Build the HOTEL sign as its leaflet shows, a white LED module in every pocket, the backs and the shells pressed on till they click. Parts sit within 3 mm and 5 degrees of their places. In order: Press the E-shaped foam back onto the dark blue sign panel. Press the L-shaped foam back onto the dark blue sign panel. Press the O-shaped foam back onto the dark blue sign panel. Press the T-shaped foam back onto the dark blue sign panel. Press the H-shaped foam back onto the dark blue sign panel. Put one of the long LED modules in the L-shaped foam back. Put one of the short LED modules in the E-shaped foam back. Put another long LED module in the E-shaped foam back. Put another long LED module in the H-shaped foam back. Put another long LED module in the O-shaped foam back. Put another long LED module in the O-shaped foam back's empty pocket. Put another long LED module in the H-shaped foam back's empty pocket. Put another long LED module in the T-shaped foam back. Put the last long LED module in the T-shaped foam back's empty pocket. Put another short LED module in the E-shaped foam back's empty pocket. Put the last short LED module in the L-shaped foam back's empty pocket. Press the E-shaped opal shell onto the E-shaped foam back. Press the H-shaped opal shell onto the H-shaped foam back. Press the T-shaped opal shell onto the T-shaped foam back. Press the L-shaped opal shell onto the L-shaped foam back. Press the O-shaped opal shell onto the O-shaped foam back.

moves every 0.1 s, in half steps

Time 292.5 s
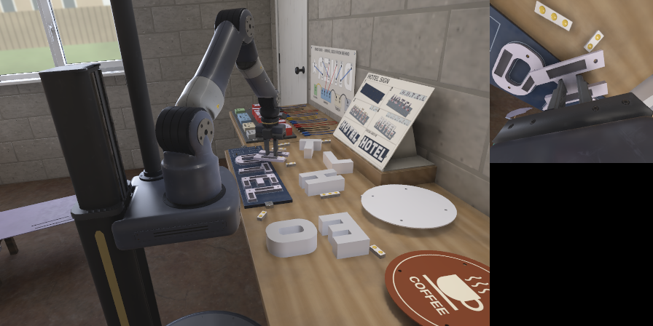C522 R512618556500600500590500457023e486498506

R447508596500466500500
R448508595502466499500
R448510595503468501500
R450510594501468502500
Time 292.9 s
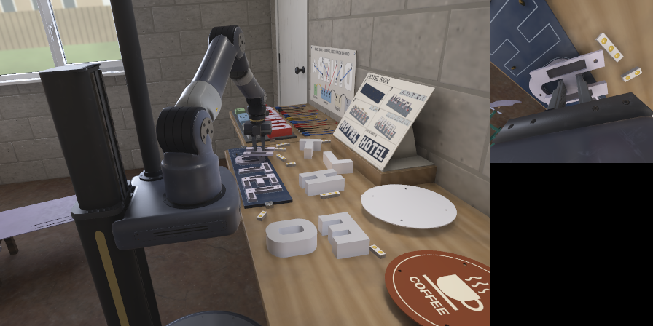C522 R499620580500600500599500484023e479508517

R450510594500468500500
R451510591502468499500
R456510580502472499500
R464508564503478501500
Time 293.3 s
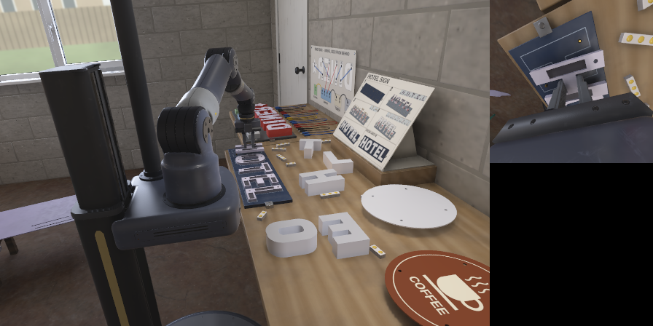C522 R489622599500600499600500507023e473524526

R476508544503486501500
R484506526500490500500
R492504511
R498504501
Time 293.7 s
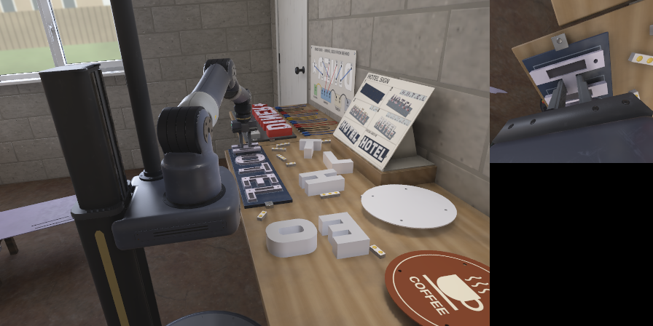C522 R486624604500600499599500513023e470532529

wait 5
R501498497
hold
hold
R501498497
hold
hold
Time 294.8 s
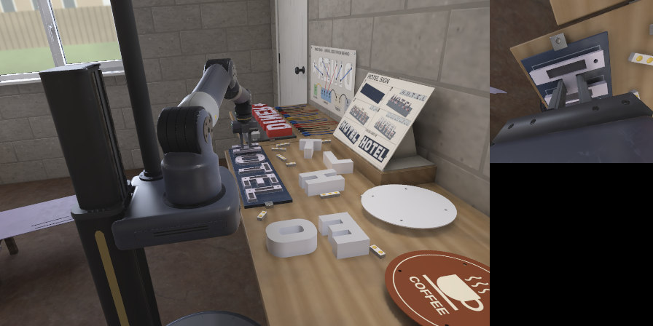C522 R487624604500600500599500513023e471532529

R500500500
R500504500
R500508500
R499512498
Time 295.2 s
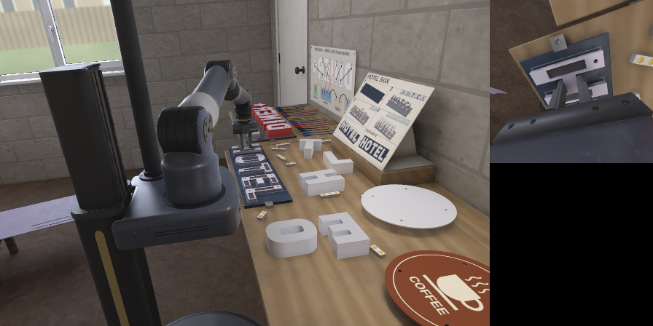C522 R487626605500600500599500513023e471534529

R499514498
R501516497
R501516497
R500522496
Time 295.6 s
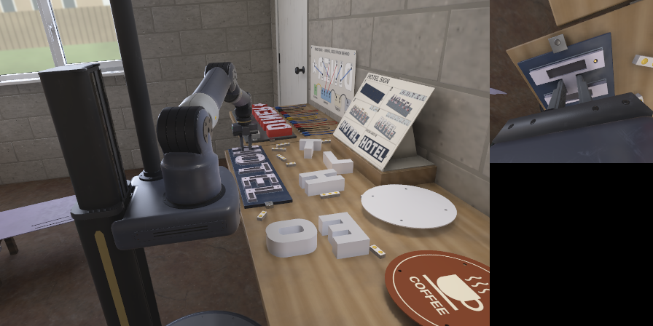C522 R487627605500600500599500513023e471535530

R500522496500500500500
R501520497
R501508497
R501496497
R501494497
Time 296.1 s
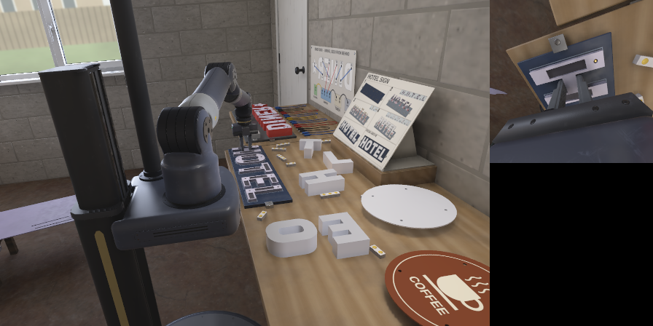C522 R486627605500600500599500513023e471535529

hold
hold
R501494497500500500510
R501494497500500500509
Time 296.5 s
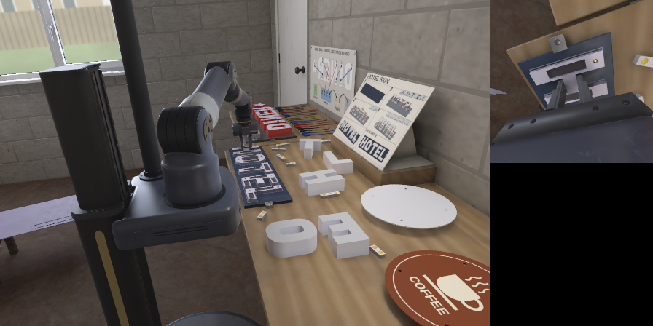C522 R487627605500600500599500513029e471534529

hold
hold
R500490496
R502476495
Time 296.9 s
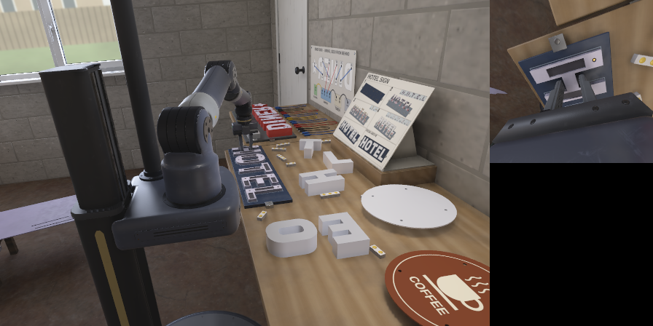C522 R487625604500600500599500513032e471534529

R514466479500496500500
R534470453500492500500
R551474430500490500497
R560482416500486500500
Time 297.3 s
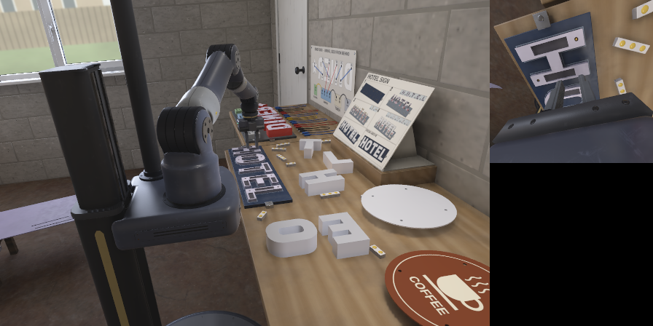C522 R495620593500600500598500519029e474521525

R564490412500486500500
R565494409500486500500
R567494408500484500500
R565492409497484499500
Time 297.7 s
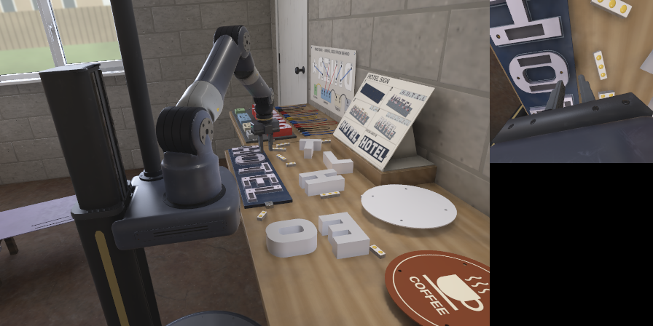C522 R509619574500600501595500530029e483508515

R565492409497486499500
R565492409500486500500
R567492408500486500500
R566492411499486498500
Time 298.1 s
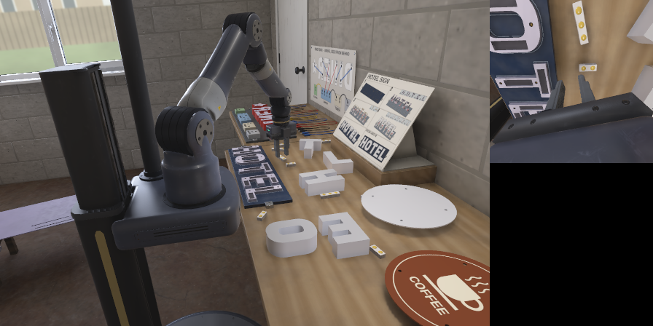C522 R524617555500600500592500540029e491501506

R565492409499486498500
R565492409500486500500
R565492409498484501500
R567492408498484501500
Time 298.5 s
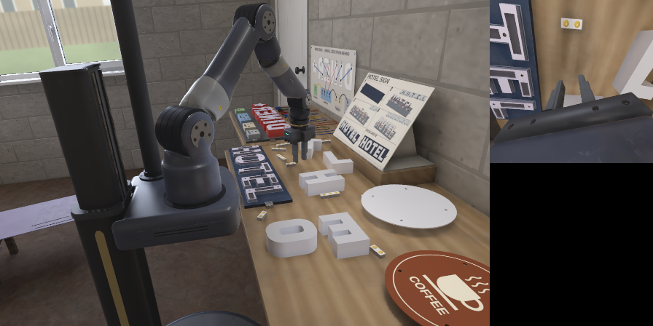C522 R538616535500600500586500551029e500496495

R563492410499486498500
R564492407499486498500
R563492410500486500500
R567494408500486500500
